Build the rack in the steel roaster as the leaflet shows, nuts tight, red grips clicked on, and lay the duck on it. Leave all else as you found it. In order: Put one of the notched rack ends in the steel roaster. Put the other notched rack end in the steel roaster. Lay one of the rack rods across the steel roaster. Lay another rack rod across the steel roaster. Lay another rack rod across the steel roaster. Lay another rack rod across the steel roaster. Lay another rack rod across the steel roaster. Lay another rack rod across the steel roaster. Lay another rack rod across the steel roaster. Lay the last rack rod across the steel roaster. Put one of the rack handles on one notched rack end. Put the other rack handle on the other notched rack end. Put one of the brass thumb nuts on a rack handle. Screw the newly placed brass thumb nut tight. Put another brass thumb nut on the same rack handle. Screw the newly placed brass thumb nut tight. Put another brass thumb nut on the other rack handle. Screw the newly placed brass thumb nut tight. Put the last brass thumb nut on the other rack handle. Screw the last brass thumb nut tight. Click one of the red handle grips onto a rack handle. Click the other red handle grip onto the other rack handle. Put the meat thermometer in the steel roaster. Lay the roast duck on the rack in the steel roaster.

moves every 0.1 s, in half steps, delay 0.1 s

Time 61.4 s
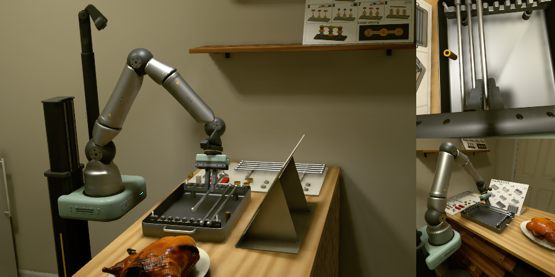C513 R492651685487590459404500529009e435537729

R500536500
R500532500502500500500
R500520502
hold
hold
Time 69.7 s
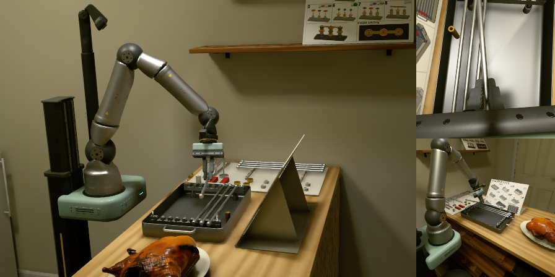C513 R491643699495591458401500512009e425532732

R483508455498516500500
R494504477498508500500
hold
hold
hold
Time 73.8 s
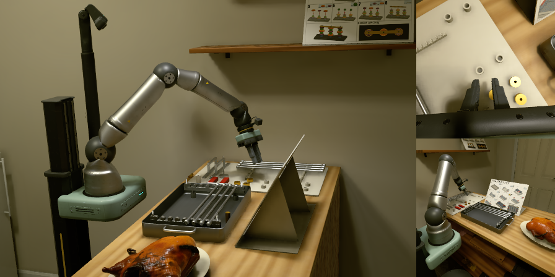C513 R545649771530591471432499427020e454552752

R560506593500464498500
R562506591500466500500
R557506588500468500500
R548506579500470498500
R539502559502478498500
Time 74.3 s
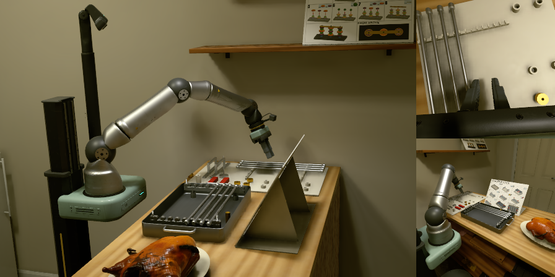C513 R560651795537591480456499410020e465568760

R528502543502484498500
R516502525500490498500
hold
R502500500500500500500
hold
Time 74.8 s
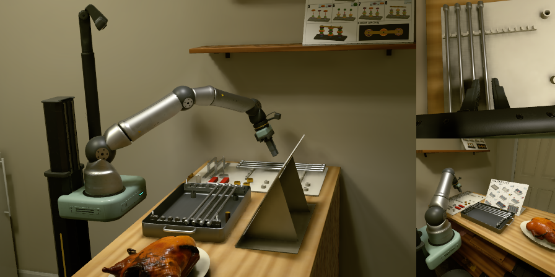C513 R566651805540591486468500405020e469577764

R500500500
R504514499
R511538498
R515556496
R513558496
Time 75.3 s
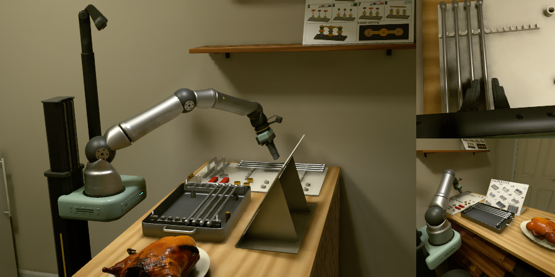C513 R568657804540591486468500405020e470580765

R509552495
R504544499
R502530500
R500514500
hold
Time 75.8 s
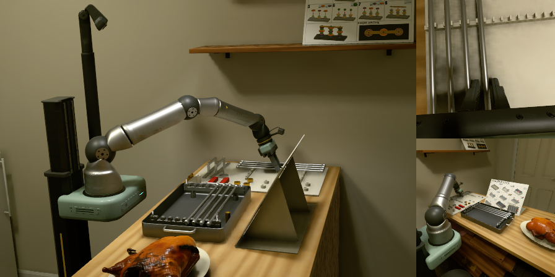C513 R570668804540591486468500405020e473587766

hold
R500500500500500500480
hold
hold
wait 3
R500472500
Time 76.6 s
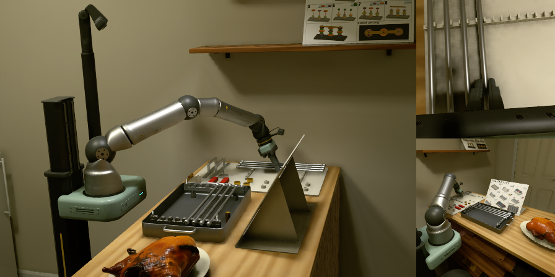C513 R570668804540591486468500405009e473587766

R498444498
R489420490e487454480
R479412480500502500500
R455422463500514500500
R436442447500528500500
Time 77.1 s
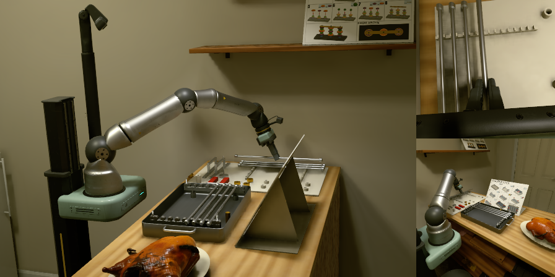C513 R567653802540591486467500405009e470577762

R423462437500532502500
R418474432500530502500
R418480430500530500500
R416480430500530500500
R416482430500530502500
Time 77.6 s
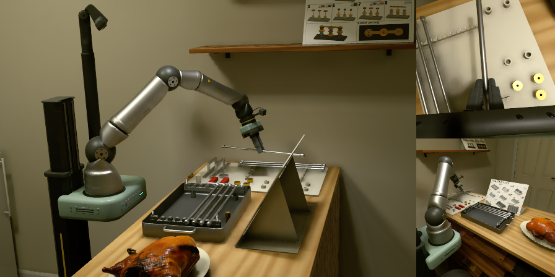C513 R549642787536590477446500416009e455554755

R418482430500530502500e446450471
R421484427500530502500
R421486423500530502500
R423490421500532500500
R428494420500532500500
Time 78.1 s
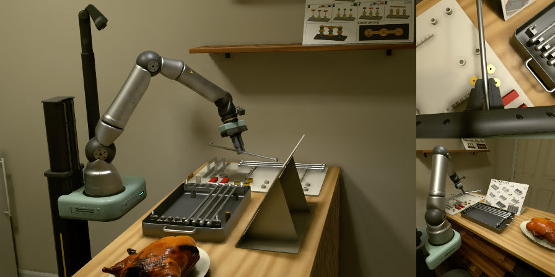C513 R524637765527591467422500437009e438539747

R432496416500532502500
R435500413500534502500
R438504409500534502500
R440506409500536500500
R446510406500536500500
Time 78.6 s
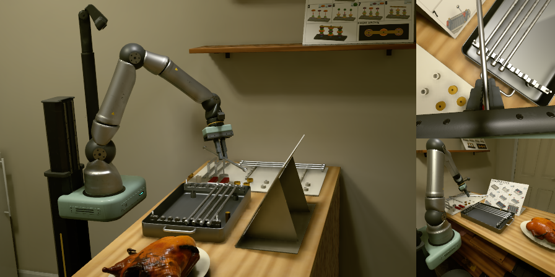C513 R505636741515591461407500464009e425532741

R450512405500534502500
R452516405500534502500
R454518406498536500500
R459520404498534500500
R461522405500532500500
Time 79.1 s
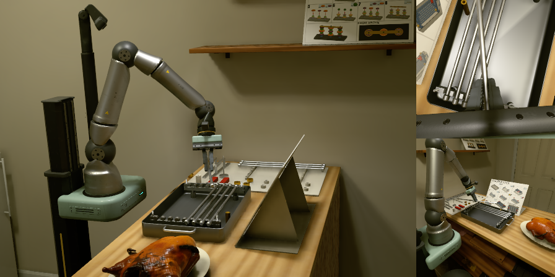C513 R492640717502591458400500494009e420530736

R464520409500532500500
R468518420500528500500
R475512439500522500500
R480508458498514500500
R491504478498508500500
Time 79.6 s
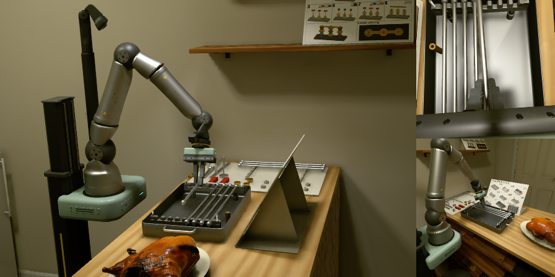C513 R481646691489591460403500526009e423531731

hold
hold
hold
hold
R500522502
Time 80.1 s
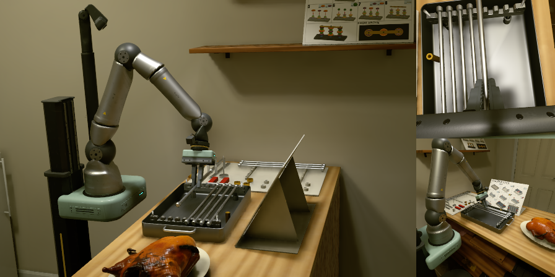C513 R480646688488591459404500529009e423531730

R500546502500498500500
R500550500
R500542500
R500536500
R500532500e524512490
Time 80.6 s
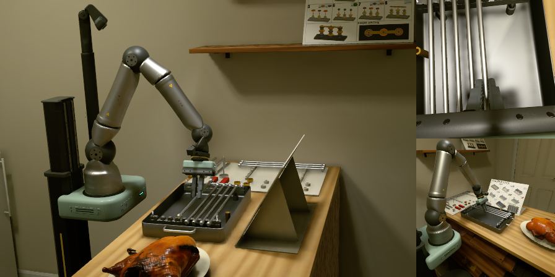C513 R480656689488591459404500529009e430535730

R498518500e514508490
hold
hold
R500500500
R500500500502500500510
R500500500502500500505
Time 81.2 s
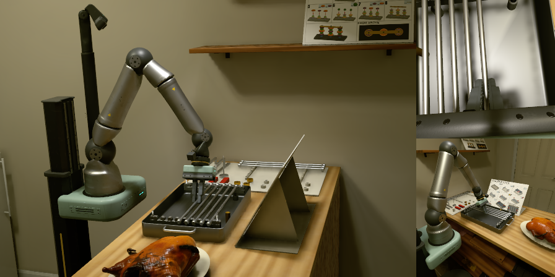C513 R480661689488591459404500529009e434536728

R500496500
R500472500
R502448502500498500500
R513430518500494500500
R529428537500488502506
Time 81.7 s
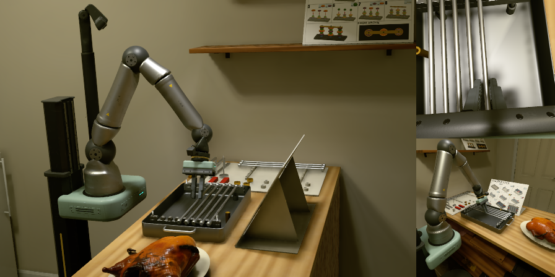C513 R480656689488591460404500528014e429534729

R545456560500478502500
R558488578500470500500
R563502587500468500500
R563504587500468500500
R565506587500468500500
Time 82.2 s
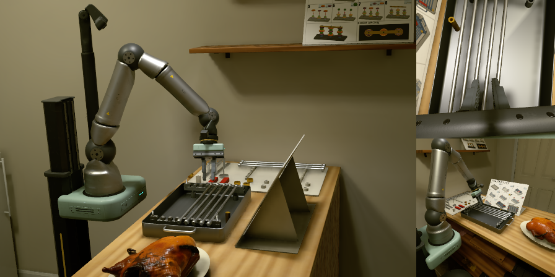C513 R493645706497591458400499506020e426532734

R565506587500468500500
R565506587500468498500
R565506587500468498500
R563506587500468500500
R563506587500470500500
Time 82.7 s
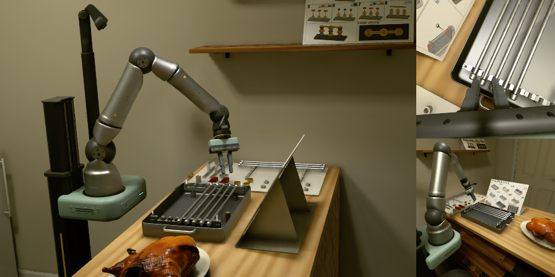C513 R511646731510591459403500476020e436537740

R565504587500470500500
R565504589500468500500e538528518
R563506589500468498500
R563506587500468498500
R563506589502468500500
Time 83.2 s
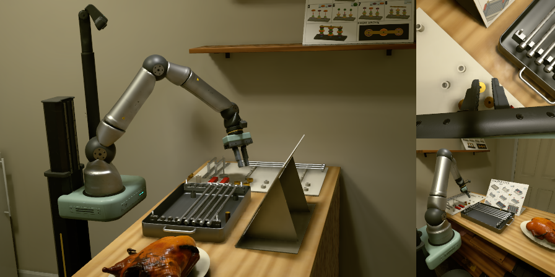C513 R529648755521591463415499448020e447545747

R563506587502468500500
R563504589500468498500
R563504589500468498500
R563506589500468500500
R565506589500468500500
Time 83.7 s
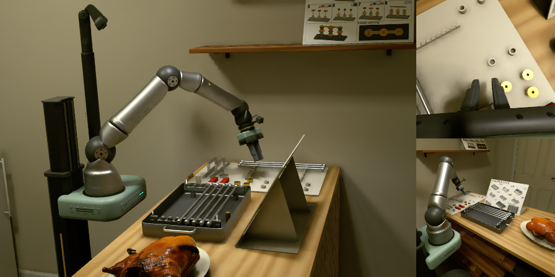C513 R547649780531591472435499424020e458557755

R562506591500468498500
R561504587500468498500e537572532
R554504578500472498500e534574530
R546504564500478498500e525568532
R533502548500484498500e516554529
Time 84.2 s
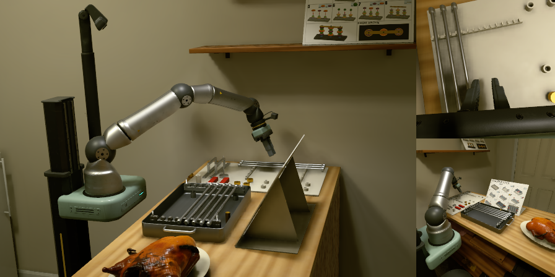C513 R564651804538591482459499409020e469577765

R522502530500488500500e509538520
R510500514
R503500505
hold
hold
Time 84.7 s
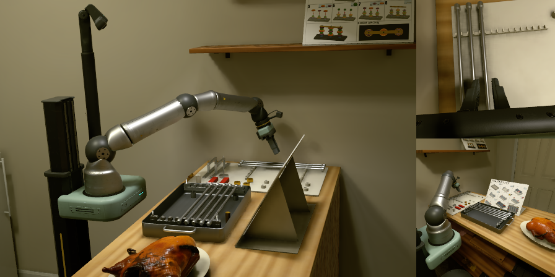C513 R569651812540591486468499405020e471586770

R507526497
R515550496502500498500
R517560497
R511554496
R507550497
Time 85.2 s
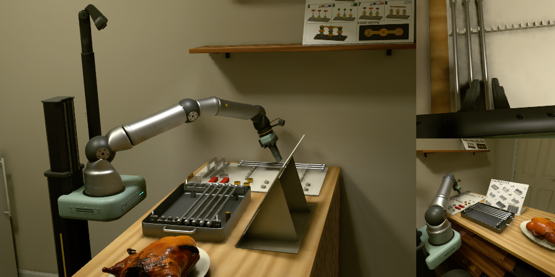C513 R571660811540591487468500405020e473591770

R502540498
R500520500
R500508502
hold
R500500500500500500480
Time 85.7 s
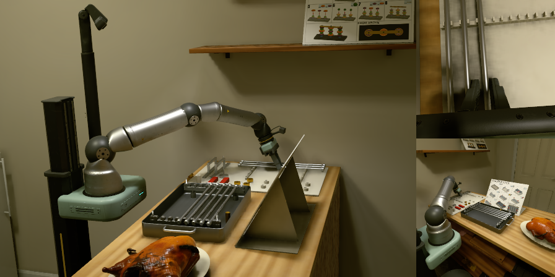C513 R572669811540591487468500405020e474595771

hold
hold
hold
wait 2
R500472500
R498444500
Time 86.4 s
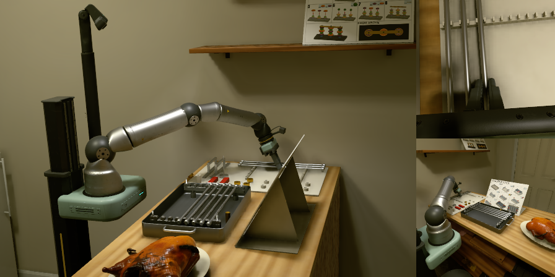C513 R572668811540591487468500405009e474595771

R489422492
R479414482500502500500
R457422463500514500500
R436442447500526502500
R423464437500528502500e456404459
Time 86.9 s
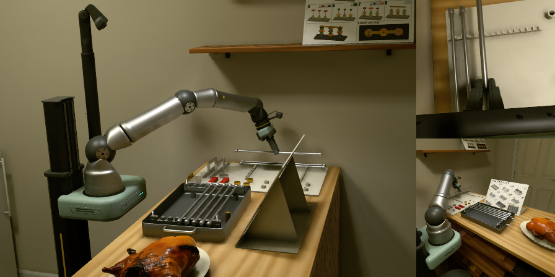C513 R569651808540590486466501406009e469578766

R420476433500528500500e452412458
R418480432500528500500
R416480432500528502500
R418482432500528502500
R418482432500528502500
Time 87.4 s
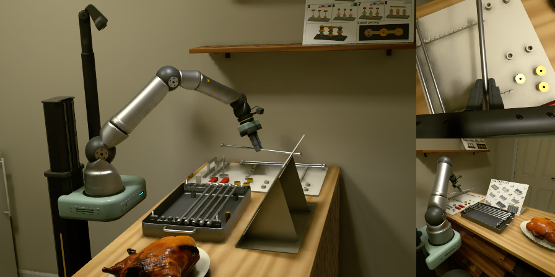C513 R545641789535590475441501420009e455554756

R418484430500528502500
R420486429500528502500
R423488427500528502500
R425490423500528500500
R428494420500528500500
